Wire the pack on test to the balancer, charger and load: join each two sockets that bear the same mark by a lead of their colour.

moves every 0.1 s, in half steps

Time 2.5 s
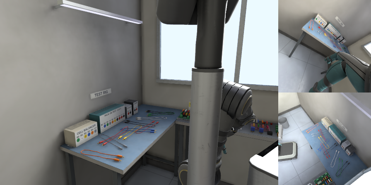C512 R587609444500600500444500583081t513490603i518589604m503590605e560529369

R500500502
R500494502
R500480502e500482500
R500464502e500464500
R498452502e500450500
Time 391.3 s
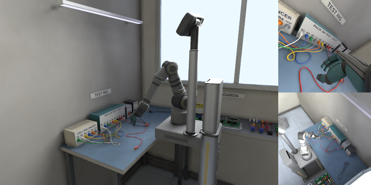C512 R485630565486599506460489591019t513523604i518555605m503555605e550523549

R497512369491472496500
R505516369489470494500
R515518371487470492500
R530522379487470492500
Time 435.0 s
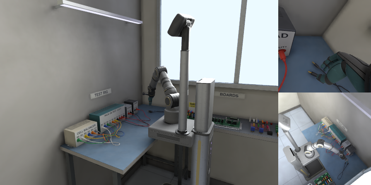C512 R526629694489599497515505599020t513523604i518556605m504555605e544536607

R558532529504460501500
R545538522502468500500
R530536515502478500500
R513528508502488500500
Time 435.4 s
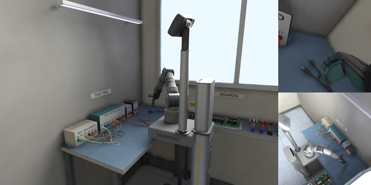C512 R535635699490599496494503600020t513523604i518556605m504555605e558540614

R506522503500494500500
R502512500500496500500
hold
hold
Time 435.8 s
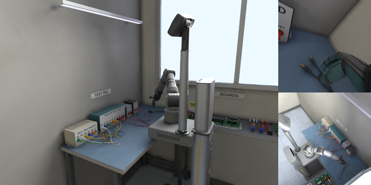C512 R536638699490599496491503600020t513523604i518556605m504555605e560542615

hold
R488512500
R480526498
R470540499500502500500
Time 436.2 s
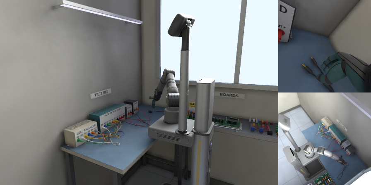C512 R535639699490599496491503600020t513523604i518556605m504555605e559543616

R468548498
R476544500
R486540498
R494532499
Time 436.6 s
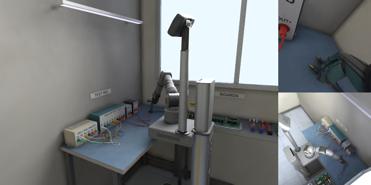C512 R530648699490599496492503600020t513523604i518556605m504555605e554547619

R498526500
R500518500
hold
Rm500502501
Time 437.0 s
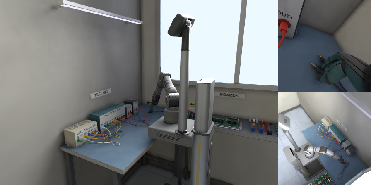C512 R530650699490599497492502600019t513523604i518556605m504553604e553549620

hold
Ri500499500m499503502
Rt500502500i500497500m500500502
Rt500505500i500495500m500497501
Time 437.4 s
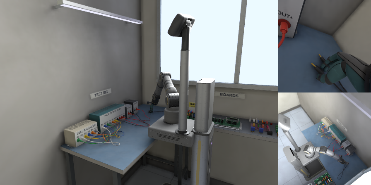C512 R530650699490599497492502600017t513524604i518554605m504553604e552549620

Ri500495500
Rt500504500i500495500m500497501
Rt500504500i500495500m500496501
Rt500499500i500499500
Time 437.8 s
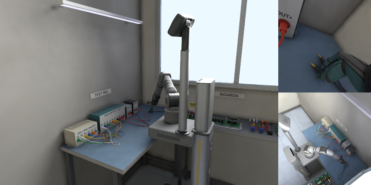C512 R530650699490599497492502600011t513527605i518550606m504551605e553549620

Rm500496501
Rm500495500
hold
R499510494m500495500
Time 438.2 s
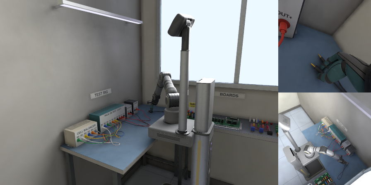C512 R530650699490599497492502600011t513526605i518550606m504548605e553549620

Rm500496501
Rm500496501
Rt500505499i500496499m500500499
Rt501513496i499491497m500498498
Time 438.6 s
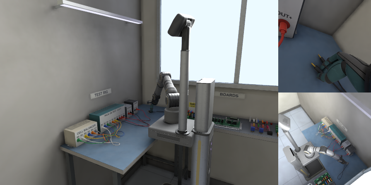C512 R530650699490599497492502600010t513525605i518549606m504546605e552549620

Rt502520493i499487495m500495497
Rt502520493i499487495
R501504496m500494498
R499486496t502519493
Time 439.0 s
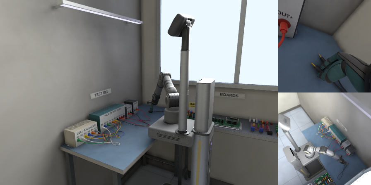C512 R530650699490599497492502600006t513529604i517548605m504546604e552549620

R497464493498502500500
R486428485500510502500t502520492i499486494m500493497
R476406475500520502500
R460408462498532502500
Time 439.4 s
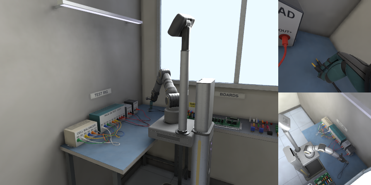C512 R527638696489599497499503600006t513529604i516548605m503546605e550542615

R450426452498538502500e420452427
R442452449497542504500
R438474448499544504500
R435496452499546504500
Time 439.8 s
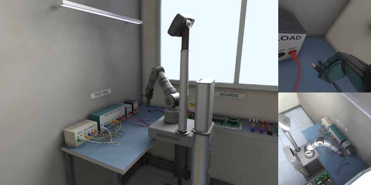C512 R517630687486599499524504597006t513529604i516548605m503546605e536535602

R431510455500544502500
R428528461500542502500
R428540469500540502500
R440544483500530502500
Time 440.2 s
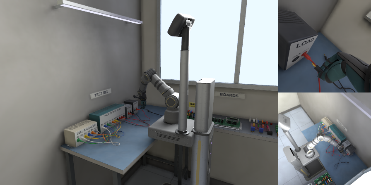C512 R505635681485599503548505588006t513529604i516548605m503546605e520541594

R456538494500520502500
R473528501500510502500
R485518503500506500500
R493510503
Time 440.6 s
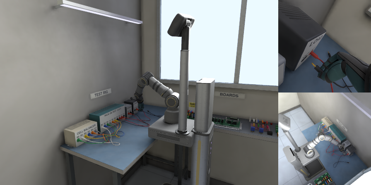C512 R500640681484599504554505584006t513529604i516548605m503546605e515547594

hold
hold
hold
R493500505500496500500
R486500510500492500500
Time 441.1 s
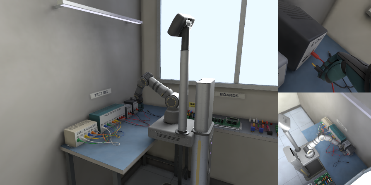C512 R499640681484599504553505584006t513529604i516548605m503546605e514548595

R481500513500488500500
R481498513498488498500
R484498511
R484500509
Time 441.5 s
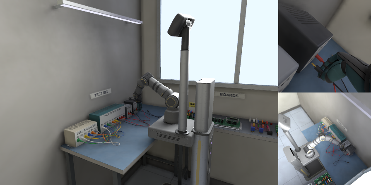C512 R496640683485599502548505588006t513529604i516548605m503546605e515549597

R486500510
R486500510
R488500508
R489500506
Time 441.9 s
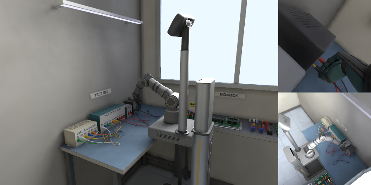C512 R494640685486599502548505587006t512529604i516548605m503546605e514550598

hold
hold
R493498503
hold
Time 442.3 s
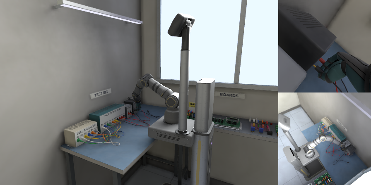C512 R494640685486599502548505587006t512529604i516548605m503546605e514551598

hold
R503498496
R510498492502498502500
R519498487
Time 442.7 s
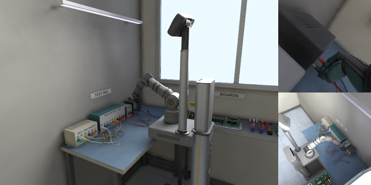C512 R494640684485599502548505588006t512529604i516548605m503545605e514550597

R523500486t502514495i501489496m501496498
hold
R509500495
hold
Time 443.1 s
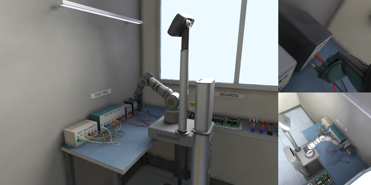C512 R497640683485599503548505588006t512528604i518548605m503546605e515548596

hold
hold
R498500502501504504500
R495498503503506507500
R491498506503506507500
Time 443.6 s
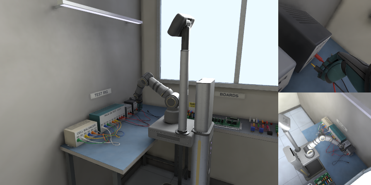C512 R497640683483598504549505587006t512528604i518548605m503546605e515548596

R488500508
R486500508
R486500508
R488498508
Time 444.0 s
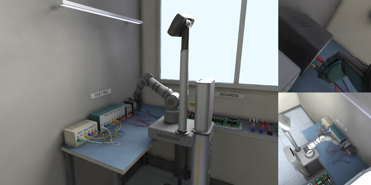C512 R495640684482598504550506586006t512528604i518548605m503546605e514549597

R486498508t502516495m500495498
Rt503518494i499488495m500494497
Rt504520493i499487495m501493497
R489498504t505520492i499486494
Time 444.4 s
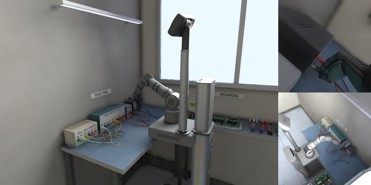C512 R495640685482598504551506586006t510529604i518548605m503547605e514550597

hold
Rm500492496
hold
R492498499
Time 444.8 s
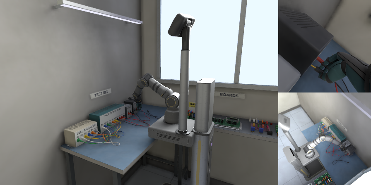C512 R495640685482598504551506586006t510529604i520547605m503547606e514550597

R501498492
R510498490
R521500487i497488495
R518500489t505517494i497489496m501492497
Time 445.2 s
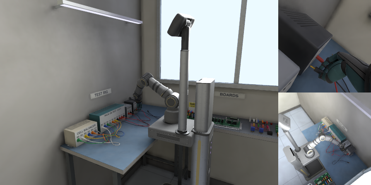C512 R496640683481598504550506586006t510529604i520546605m503547605e514548596

R511500494
hold
Rt504518494i498488495
hold
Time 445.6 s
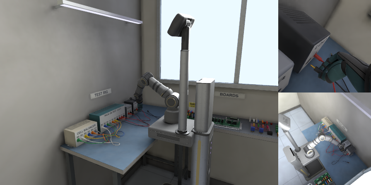C512 R497640683481598504550506586006t511528604i519547606m504547606e515548596

Rt504517495
R500498500500504498500t503516495i499489496
R498500502499510496500
R495500503495516493500
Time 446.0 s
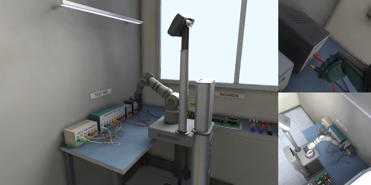C512 R497640683482598505552505585006t511528605i519547606m504546606e514548595

R495500503492522490500
R495500505492524490500
R495500503492522490500
R493500505495514493500
